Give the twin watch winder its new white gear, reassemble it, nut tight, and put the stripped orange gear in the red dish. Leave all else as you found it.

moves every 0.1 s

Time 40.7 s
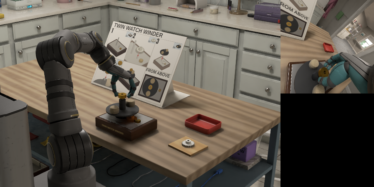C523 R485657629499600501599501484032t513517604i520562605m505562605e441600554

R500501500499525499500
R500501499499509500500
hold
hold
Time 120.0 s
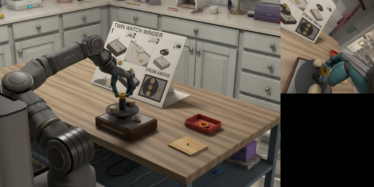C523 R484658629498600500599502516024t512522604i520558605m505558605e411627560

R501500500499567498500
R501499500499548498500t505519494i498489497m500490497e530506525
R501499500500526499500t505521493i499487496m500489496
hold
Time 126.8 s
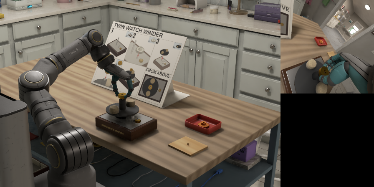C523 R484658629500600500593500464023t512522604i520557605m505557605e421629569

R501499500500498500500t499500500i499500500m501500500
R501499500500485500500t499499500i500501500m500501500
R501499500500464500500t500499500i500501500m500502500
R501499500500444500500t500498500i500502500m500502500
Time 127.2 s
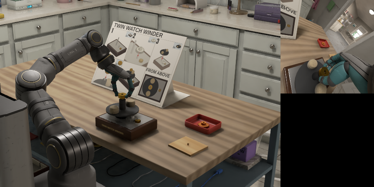C523 R484658629500600500596500473026t512520605i520559605m505558605e418627566

R501500499500434500500t500498500i500503500m500503500
R501500499500431499500t500497500i500502500
R501501498500430499500
R501501499500430499500
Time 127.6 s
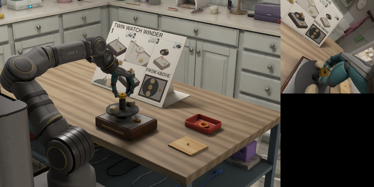C523 R484657629499600499583501555031t512518605i520561605m505561605e417610550

R501503499500430500500
R501502499500430500500
R501498500501430500500m501500500
R501494500502430500500
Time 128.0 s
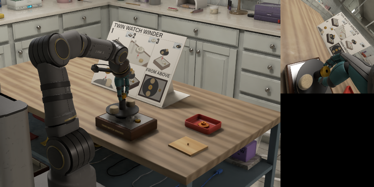C523 R484659628500600497516503599032t512517605i520561605m505562605e444592539

R501493501503429501500
R501496501502429502500e519523551
R502498501501429502500e517534562
R502500500500429502500t501500500e519543563
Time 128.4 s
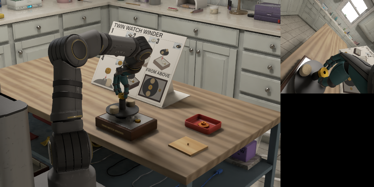C523 R484657629502600500438501579032t512517605i520561605m506562605e452597552

R501501499500428502500
R501502498499441502500
R501502497499463502500
hold
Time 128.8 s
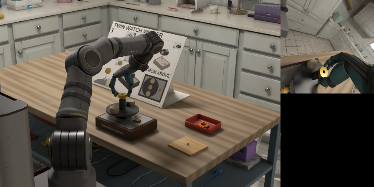C523 R484657629501600501402501520032t513517605i520561605m506562605e460610567

hold
hold
hold
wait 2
R501500500500501500500t500505500i500495500m500495500
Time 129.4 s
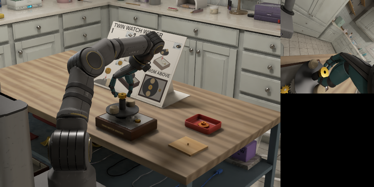C523 R484658629500600500401500516032t513517605i520561605m506562605e460611568

R501500500500502500500
R501500500500503500500t500505500i500495500m500495500
R500499499500508500500t500509498i499496499m499497499
R500499499500526500500t502526491i498488496m499489495
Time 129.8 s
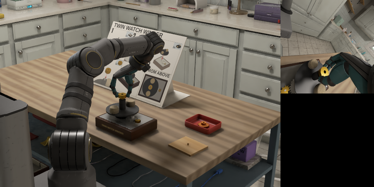C523 R484658629500600500402500520025t513520605i520557606m506558606e460610567

R500499500500546500500t505538482i497482493m499483492
R500499500500562500500t504533485i498484494m499485493
R500499500500568500500t504532486i498483494
R500499500501570501500t504529488i498485495m500487495
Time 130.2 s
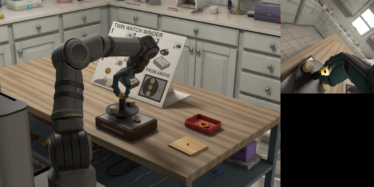C523 R484658629501600499432501573021t512522604i521556605m504556604e450601557

R500499500501570501500t503524491i498488496m501490496
R500500500500570500500t503519494i498491498m501493498
R500500500500570500500t503514496i498494498m500495498e439512486
R500499500501570499500t503510498i498495499m500496499
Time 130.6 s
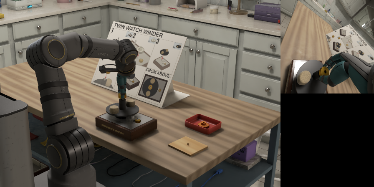C523 R484658629499600498508502600022t511522604i521556605m505557605e434597546

R500498500501570499500t503507498i498496499m500497499
R500498500501570499500t503509498i499494499m500495499
R500499501501570499500t503514496i499491498m500493498e456576537
R500499501500571499500t503520494i498488497m500490497
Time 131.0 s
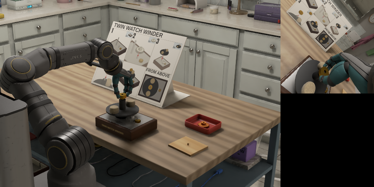C523 R484658629498600500578501562023t512522604i521557605m505557605e413616553

R500500500499571499500t503522493m500489496e502547537
R500500500499571499500t504520494e522526536
R501500500499567498500t505518495i498490497m499490497e535511534
R501499499499548498500t504516495i499491497m499492497
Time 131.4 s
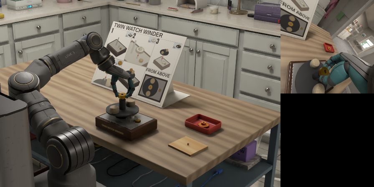C523 R484658629499600500599501486022t512522604i520557605m505557605e416629566

R501499499500526499500t504514496
Rt503513497i499493498m500494498
Rt503512497i498492498
Rt502514496m500493498
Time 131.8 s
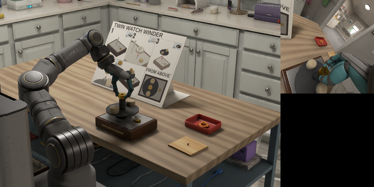C523 R484658629500600500593500464023t513522604i520557605m505557605e421630569

hold
Rt501507498i499496499m500497499
R501499500500498500500t500499500i501500500m500500499
R501499500500485500500i500501500m500501500
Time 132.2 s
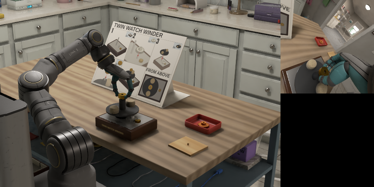C523 R484658629500600500594500465025t513520604i520558605m505558605e421629569

R501499500500463500500t500499500i500502500m500502500
R500499500500444500500t500498500i500502500m500502500
R500500499500434500500t500497500i500503500m500502500
R501500498500431499500t500497500m500503500
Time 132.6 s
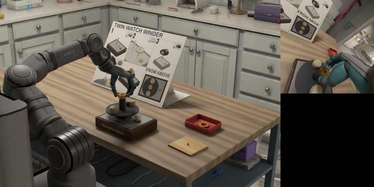C523 R484657629499600500596501527030t513518604i520560605m505560605e414621559

R501501499500430499500t500498500
R502501499500430499500m500501500
R501503499500430500500
R501502499500430500500m501499500
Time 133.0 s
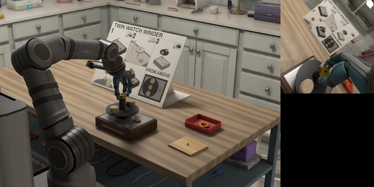C523 R484659629500600498545502589033t513517604i520561605m505562605e428598543

R501499500501430500500
R501494500502429500500
R501493501503429501500
R501495501502429502500e522523549
